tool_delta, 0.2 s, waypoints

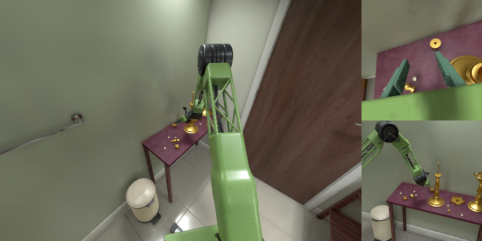R -21 667 922, -60 68 43, 65 9 75, 64. Base. Head -9 35. Camera 1504, 0 58 81, 100 0 0

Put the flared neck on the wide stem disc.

R500511552491499502500 B500500500 E501500
